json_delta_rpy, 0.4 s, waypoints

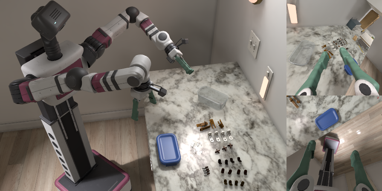R 524 47 305, 0 0 -100, 0 -100 0, 100. L 499 417 252, 88 -17 -44, 17 -75 64, 32. Camera 1071 -540 1104, -50 54 -67, 77 63 -7

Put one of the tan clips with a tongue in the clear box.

{"right": {"position": {"x": 0.0, "y": -0.1, "z": -0.1}}, "left": {"position": {"x": -0.8, "y": 10.2, "z": -27.3}, "rotation": {"roll": 1.1, "pitch": -4.4, "yaw": 6.4}}}
